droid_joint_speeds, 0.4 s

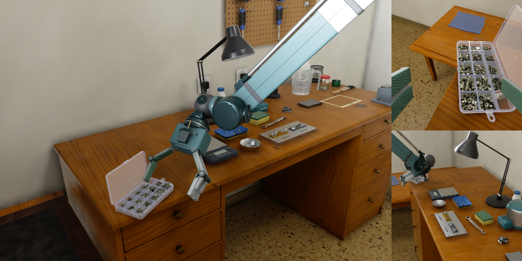R joints 24 64 137 50 90 -93, 1038 -194 780, 30 70 -65, 93 -37 4, 164. Torso joints 170. Camera 783 647 1345, 17 -90 -39, -98 -18 -3

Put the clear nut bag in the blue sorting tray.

[0.02, 0.00, 0.00, 0.00, 0.02, -0.01, 0.00, 0.000]
